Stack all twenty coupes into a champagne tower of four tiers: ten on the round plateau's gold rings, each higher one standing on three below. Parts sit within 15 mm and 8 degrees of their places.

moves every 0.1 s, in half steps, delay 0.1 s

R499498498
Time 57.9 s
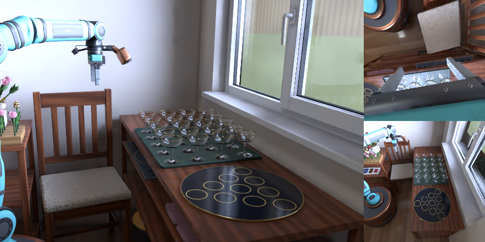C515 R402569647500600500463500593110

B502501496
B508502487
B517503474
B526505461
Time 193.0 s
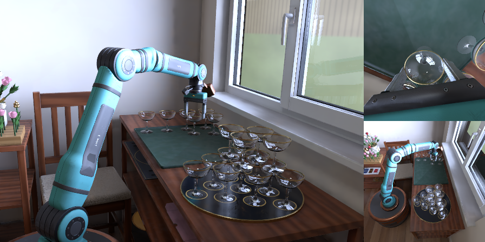C515 R519615684500600500411500545087

R451444401500508500500
R450444390500510500500
R451446386500512500500
R454446383500512500500
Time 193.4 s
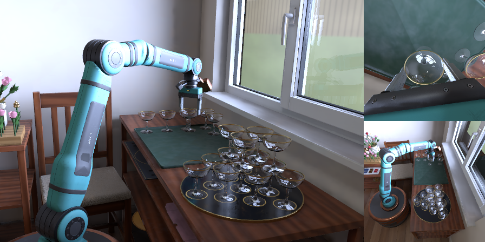C515 R510605666500600500414500550087

R457448380500512500500
R460448378498512499500
R464448377498514499500
R469448377498514501500
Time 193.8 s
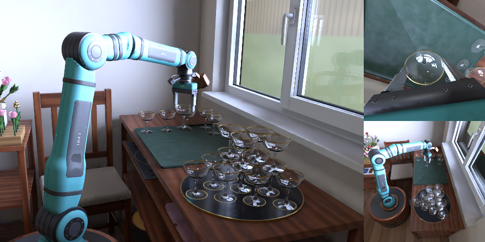C515 R504597647501600501417500556087

R475448376500514500500
R479448376500514500500
R484448375500516500500
R488448374498516499500
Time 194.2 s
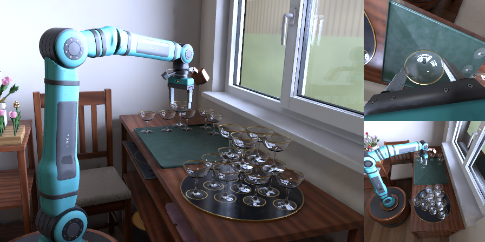C515 R499587622500600501423500564087

R493448373498516499500
R499446373498516499500
R503448372500516500500
R509448374498516499500
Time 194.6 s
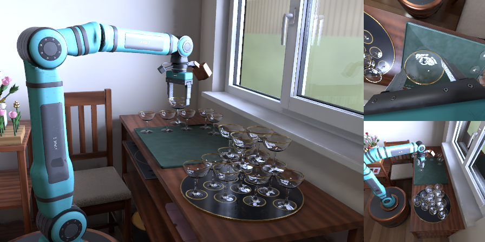C515 R498579600500600501430500571087

R513448373498514499500
R519448374498514499500
R526448374498514499500
R529450375498516499500
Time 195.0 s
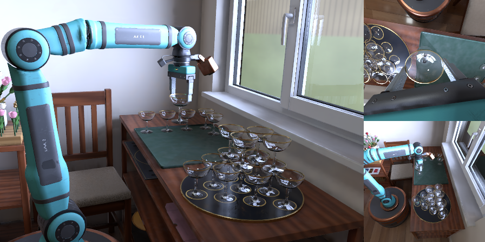C515 R500571580500600501436500577087

R535450377498516499500
R537450377498514499500
R543450379498514499500
R547452380498514499500
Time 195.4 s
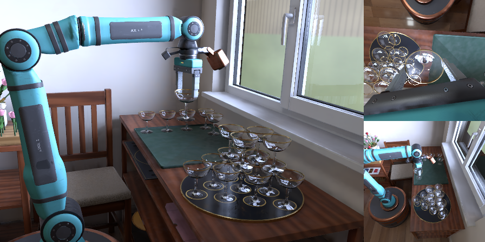C515 R506563558500600501444500583087

R552456382498512499500
R556468383498512499500
R560486384498510499500
R559518394498510499500
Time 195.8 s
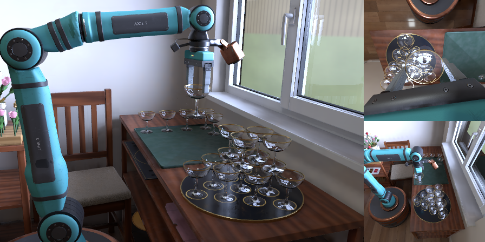C515 R515556538500600500450500587087

R554548407498508499500
R543584429498506499500
R531606449
R519610468500502500500
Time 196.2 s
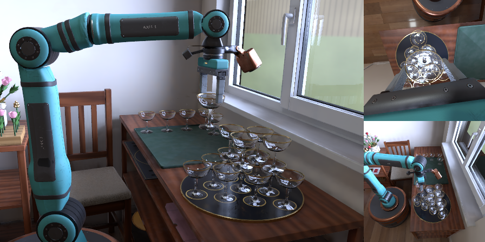C515 R524563521500600500455500590087

R511600482
R504574493
R501548498
R498522499
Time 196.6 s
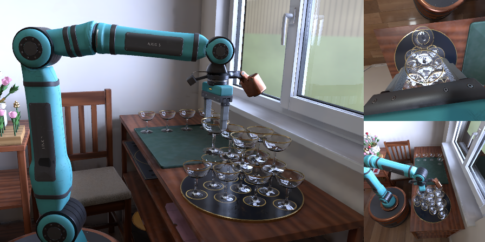C515 R527582516500600500456500590087

hold
hold
hold
R498508499
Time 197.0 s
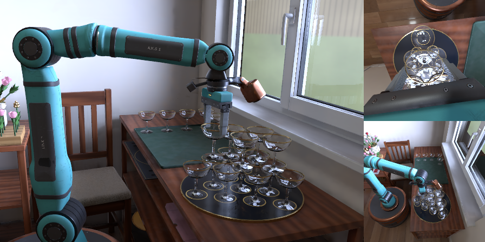C515 R527584516500600500456500590087

R498520499
R498526499
R498524499
R498516499
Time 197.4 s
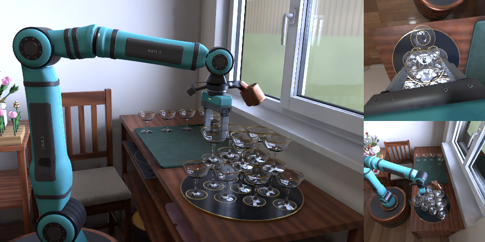C515 R527589516500600500456500590087

R498510499
hold
R498504499501500498515
hold
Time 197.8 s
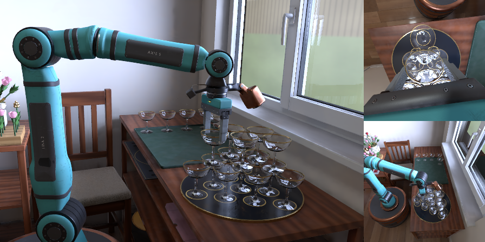C515 R527590516500600500456500590087

hold
hold
R498494499
R498486499
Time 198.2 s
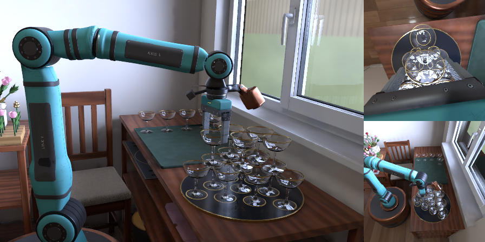C515 R527590516500600500456500590102

R498472499
R498450501
R497430503
R500424515500498500500
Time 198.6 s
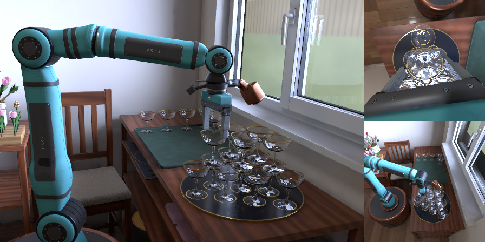C515 R527585516501600500456500590102

R501434532500492500500
R507458564500484500500
R509478594500476500509
R510494617500470500500
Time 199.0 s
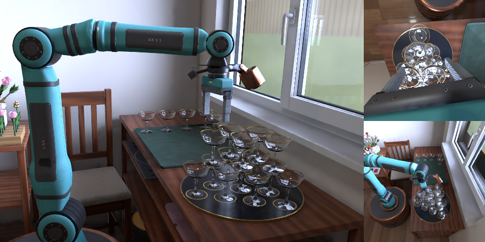C515 R528574526501600500449500586107

R512504626500464500500
R511510630500460500500
R511514628500456500500
R512516626502456501500
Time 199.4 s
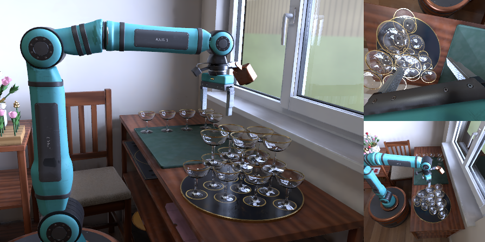C515 R531575546501600499433501574110

R511518622502456501500
R510520617502456501500
R509520613502456501500
R510520609502456501500
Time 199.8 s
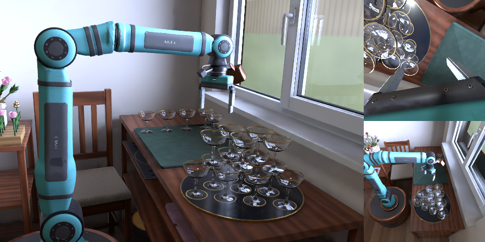C515 R533580570500600499413501550110

R509520607502456501500
R510520605502456501500
R508520604502456499500
R510518603502458499500
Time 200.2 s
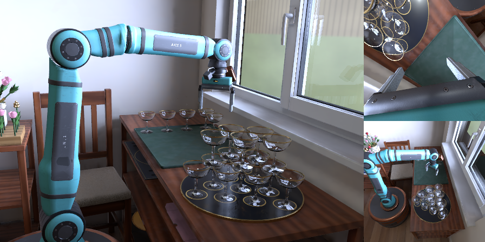C515 R535583587500600499404500528110

R508520602502458501500
R509520600502458501500
R509522600500456500500
R509520600500456500500
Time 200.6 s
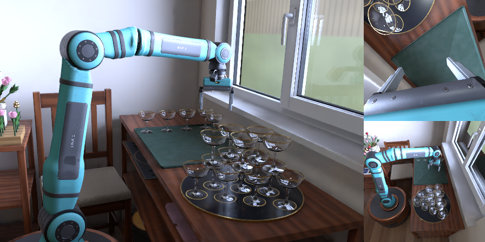C515 R537588607500600500400500498110

R508520602500456500500
R508522602502456501500
R508522602502456501500
R510522605502456501500
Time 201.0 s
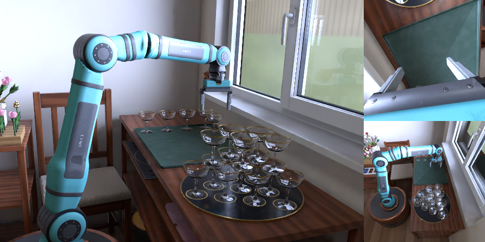C515 R539592626500600500405500470110

R509524607502458501500
R510524609502458501500
R508524610502458501500
R509524613500456500500
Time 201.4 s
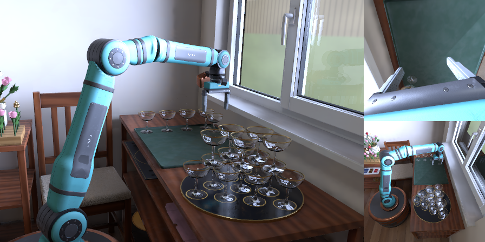C515 R541596643500600500414500449110

R510526617501456498500
R511526622501456498500
R512528624502458501500
R512528626502460501500
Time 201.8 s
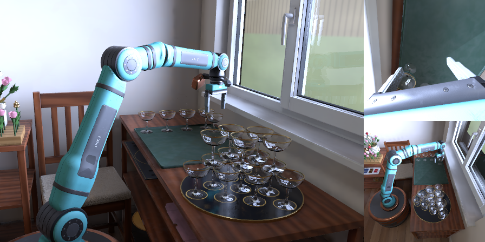C515 R543602667500600500434500425110

R513528622502464501500
R509526613500468500500
R508520596500474500500
R505514570500482500500
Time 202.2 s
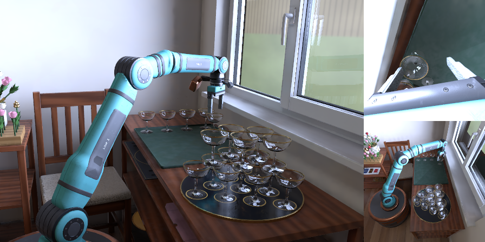C515 R546607688500600500451500413110

R502508544502490499500
R500502521
hold
R498496501500500500500
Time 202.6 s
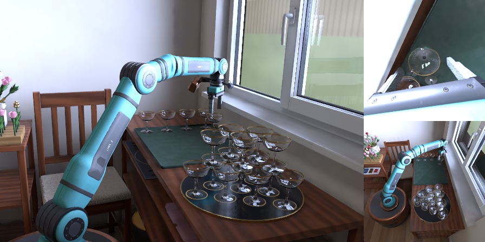C515 R546608694500600501455501411110

hold
hold
R496512499
R496526499
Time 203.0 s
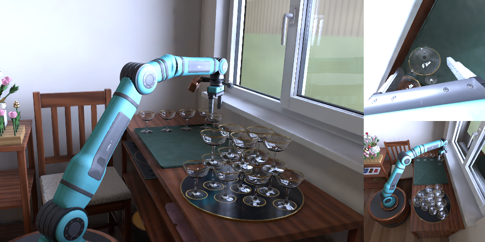C515 R546609694500600500455500411110

R496540499
R498540499
R499534498
R499522498
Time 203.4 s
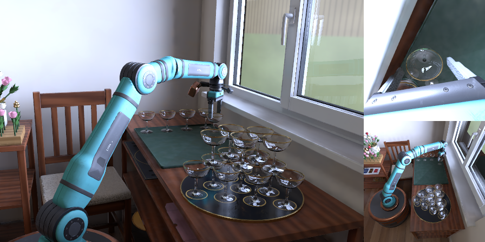C515 R546616694500600500455500411110

hold
hold
hold
R496496499500500500472
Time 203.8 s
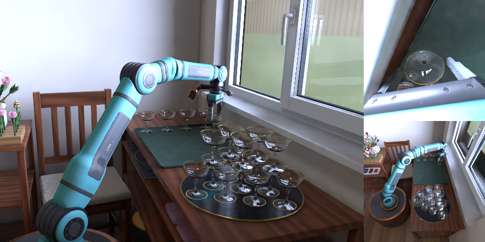C515 R546618694500600500455500411110

hold
hold
R498498499
R498492499
R499482498
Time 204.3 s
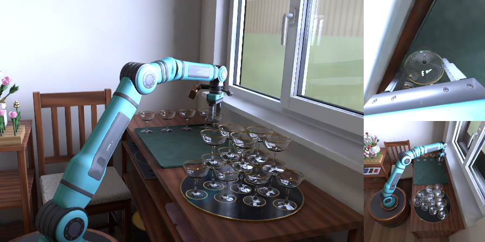C515 R546618694500600500455500411087

R500466485500502500500
R500452463500506500500
R505444433500510500500
R507442404501516498500
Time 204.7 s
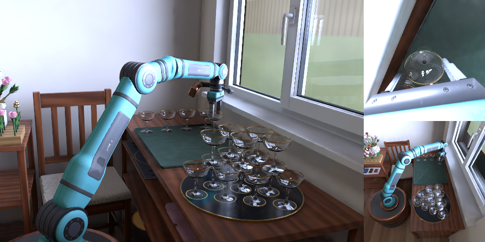C515 R547613691499600500453500412087

R508446384501520498500
R508452376500524500500
R509456374500528500500
R509460374500530500500
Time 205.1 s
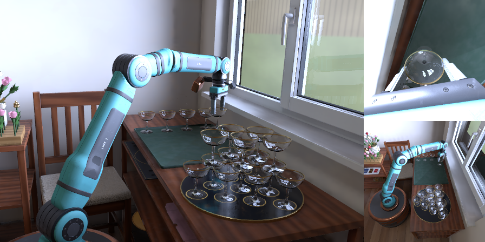C515 R548604671500600501442501418087

R510462372498532499500
R510462372498532499500
R510464372498534499500
R510464372500534500500
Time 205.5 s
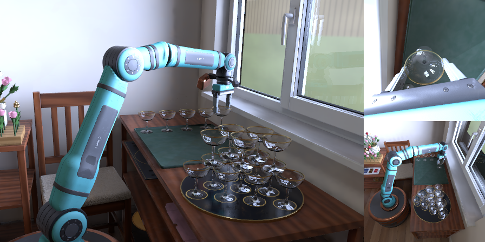C515 R551598648500600500427500431087

R508466369500536500500
R510466370500536500500
R510468372498536499500
R510468372498536499500
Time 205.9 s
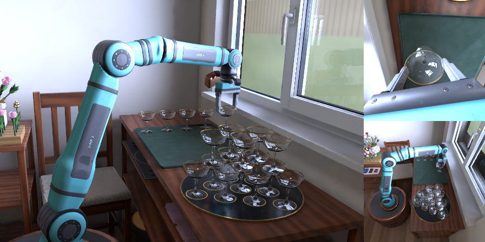C515 R552593628500600501415500447087

R508468371498536499500
R508468369500536500500
R508468369500534500500
R510470370500534500500
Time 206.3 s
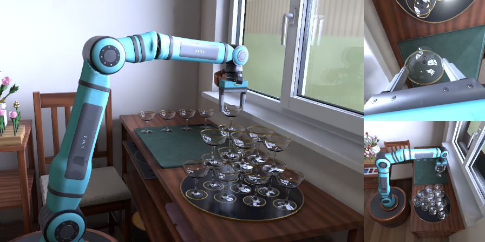C515 R555587602500600501405500470087

R510472370498532499500
R510474370498532499500
R511478368499530498500
R511482368498528499500
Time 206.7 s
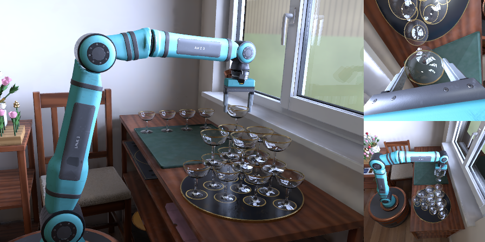C515 R557583579500600501401500490087

R508488376498524499500
R508496390498520499500
R506506414500514500500
R503514445500508500500
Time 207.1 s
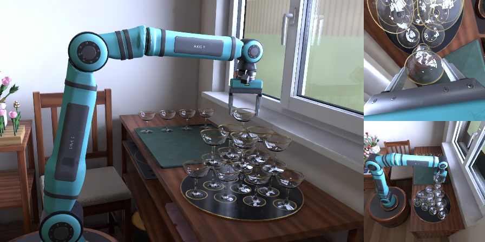C515 R559582558500600500400500505087

R500514471
hold
hold
hold
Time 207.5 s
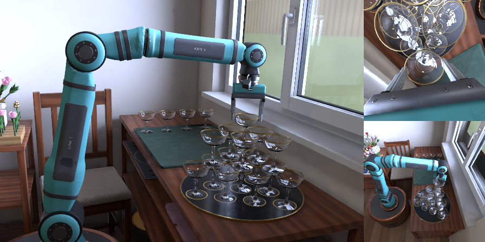C515 R559584552500600500400500507087

R498508499
R499520498
R499528498
R497524497
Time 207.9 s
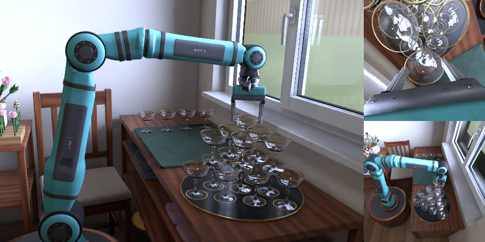C515 R560588552500600500400500507087

R496516499
R496508499
R498504499
R498500499500502500515
